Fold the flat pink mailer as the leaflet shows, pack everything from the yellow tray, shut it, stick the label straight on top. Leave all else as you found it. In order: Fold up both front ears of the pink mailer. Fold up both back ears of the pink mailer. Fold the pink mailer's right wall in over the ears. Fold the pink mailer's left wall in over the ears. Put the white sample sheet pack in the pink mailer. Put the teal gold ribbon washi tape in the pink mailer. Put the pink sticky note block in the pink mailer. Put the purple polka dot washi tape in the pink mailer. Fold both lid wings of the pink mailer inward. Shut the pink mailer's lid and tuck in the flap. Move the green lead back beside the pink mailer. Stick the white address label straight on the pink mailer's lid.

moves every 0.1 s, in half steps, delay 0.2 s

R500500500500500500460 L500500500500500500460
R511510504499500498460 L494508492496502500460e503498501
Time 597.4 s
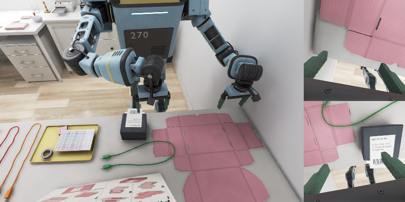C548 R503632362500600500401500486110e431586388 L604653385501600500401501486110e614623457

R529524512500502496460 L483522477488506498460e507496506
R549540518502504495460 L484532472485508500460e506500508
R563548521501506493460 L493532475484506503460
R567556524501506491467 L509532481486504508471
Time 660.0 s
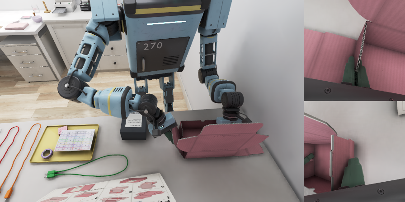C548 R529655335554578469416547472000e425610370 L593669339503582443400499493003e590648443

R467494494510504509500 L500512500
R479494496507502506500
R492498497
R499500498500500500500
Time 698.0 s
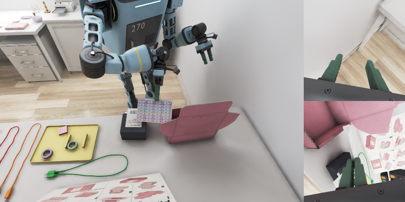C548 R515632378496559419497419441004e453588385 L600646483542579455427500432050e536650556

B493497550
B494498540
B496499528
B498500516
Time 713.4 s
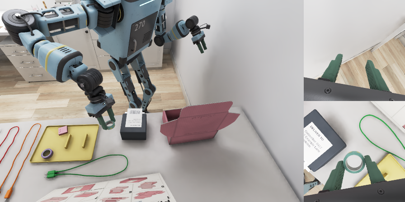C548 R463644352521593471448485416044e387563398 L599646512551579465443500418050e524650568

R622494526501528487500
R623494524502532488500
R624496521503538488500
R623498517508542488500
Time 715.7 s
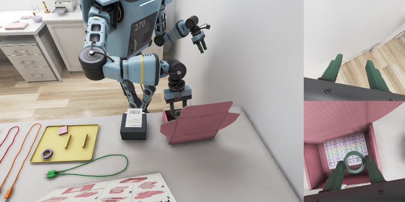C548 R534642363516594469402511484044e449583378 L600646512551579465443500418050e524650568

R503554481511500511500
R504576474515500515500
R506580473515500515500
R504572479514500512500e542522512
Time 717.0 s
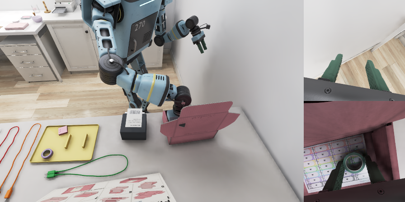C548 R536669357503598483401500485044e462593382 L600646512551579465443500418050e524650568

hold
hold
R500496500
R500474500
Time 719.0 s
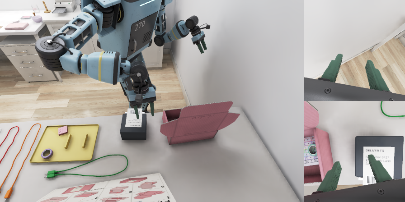C548 R492644362511595470402505478059e414576382 L600646512551579464442500418050e524650568

R372504500501496508500
R372504500501494506500e418452568
R371504499501494506500e426454571
R371504499501496506500e434454574
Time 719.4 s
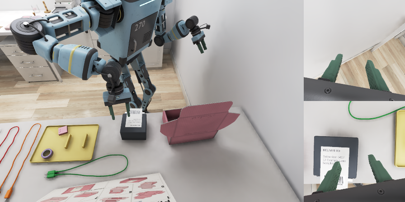C548 R461645361507595470404499474059e388562397 L600646512551579465442500418050e524650568

R371504499499496507500e445452574
R371506499499494507500e456454571
R371504499501494506500e464454568
R369504499501494506500e473458564
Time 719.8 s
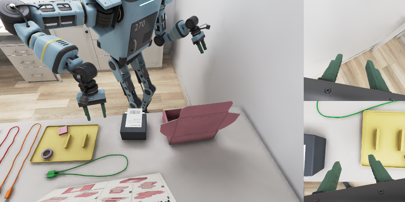C548 R436646361504595469405495471059e378555408 L599646512550579465442500418050e524650569

R372504500501494506500e481462556
R382504498499496507500e488468544
R393502498499496507500e492476532
R415502499e494484522
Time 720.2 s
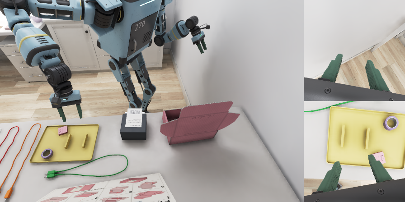C548 R406647360501595469406490466059e371544424 L599646512551579464442500418050e524650568

R439500500500498504500e497490514
R470502500
R489500500
hold
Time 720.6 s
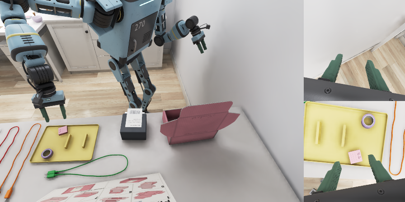C548 R392647360499595469407487464059e370542428 L599646512550579465443500418050e524650568

hold
R500524500506500498500
R499548498512500493500
R497564497518500490500
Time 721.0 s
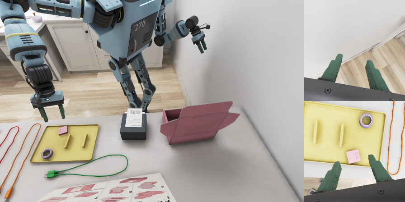C548 R392649360499595470407488464059e370542427 L600646512551579465443500418050e524650568

R496570500518500490500
R496564502514500492500
R498552501509500496500e503542477
R500542500e505530481
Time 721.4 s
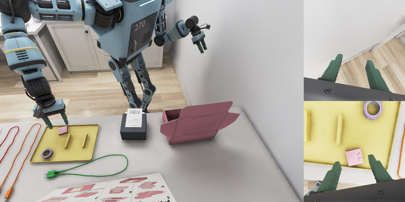C548 R391663359506598482407499464059e372551418 L600646512551579465443500418050e524650568

R500534500502500499500
R498520501
hold
R500500500
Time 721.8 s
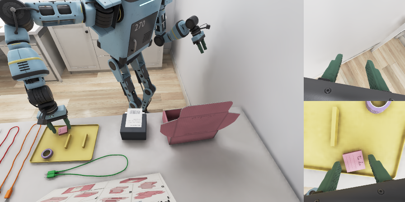C548 R391670359507598484407501464059e373556415 L600646512551579465443500418050e524650568

hold
R500500500500500500477
hold
hold
hold
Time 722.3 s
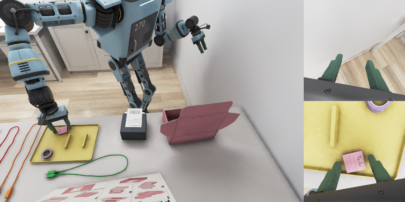C548 R391670359507598484407501464049e373556415 L600646512551579465443500418050e524650568

R500496500
R500476500498500501500
R500452500496500502496
R500432500490500507500
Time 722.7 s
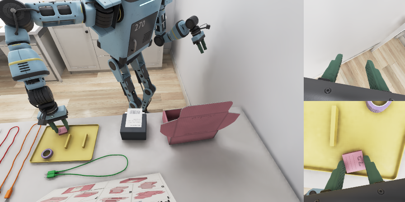C548 R391669359507598484407500464040e373555416 L600646512551579465443500418050e524650568

R502424499482500510500
R511428500482500510500e496450536
R522442499483502507500e494466533
R537460500488502503500e497484519
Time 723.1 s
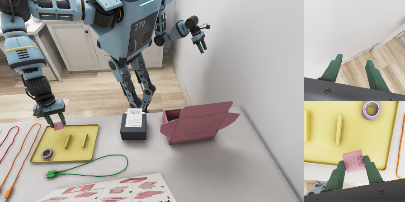C548 R391657359502597477407494464040e372546421 L600646512551579465443500418050e524650568

R555476501494502501500e500498504
R577488502499502498500e503512488
R596494500500502496500e506520473
R611498500499504494500e509530461
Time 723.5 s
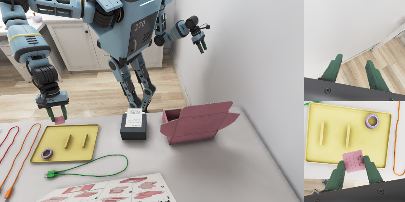C548 R401647360499595468407487466040e371543425 L599646512551579465443500418050e524651568

R623498502501504493500e516538450
R627498502501504493500
R627496502501504493500
R628498504501504493500
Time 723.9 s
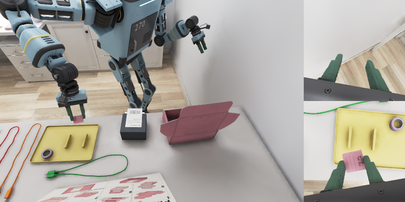C548 R425646360502595469405492469040e375550414 L600646512551579465443500418050e524650568

R628496504501504493500
R627496502500504496500
R627496502500506496500
R627498502501506493500
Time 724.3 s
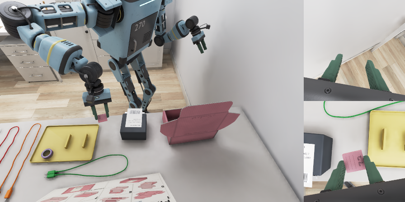C548 R452645362506595469404496472040e386560399 L600646512551579465443500418050e524650568

R627498502501504493500
R627496502501504493500
R627496502499504494500
R625496503499504494500e602538459
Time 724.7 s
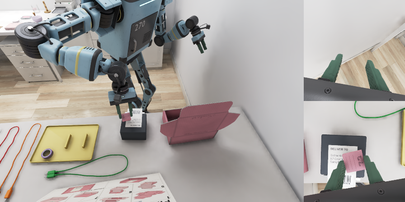C548 R476645362508595470403500475040e399569388 L600646512551579465443500418050e524650568

R627496502501504493500e610532466
R627494502501504493500e611528474
R626498505499504494500
R625498503499504494500
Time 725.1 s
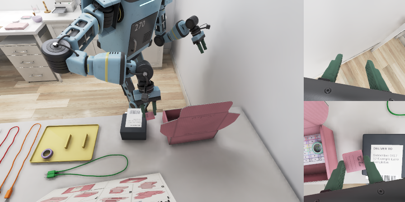C548 R507643363512595471402506479040e428580378 L600646512551579465443500418050e524650568

R625496503499504494500
R616494502501504493500
R604496504499504494500e594506512
R581498502500502496500
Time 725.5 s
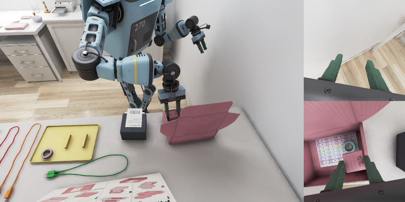C548 R535643365515594471402510482040e452585378 L600646512551579465443500418050e524650568

R559498501
R530500500501500497500
hold
R499500498499500498500
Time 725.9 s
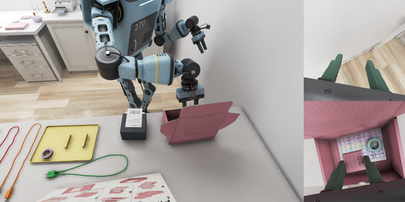C548 R551642365516594471402512483040e465585381 L600646512551579465443500418050e524650569

hold
R500504500501500502500
R501526493505500507500
R502552484509500511500
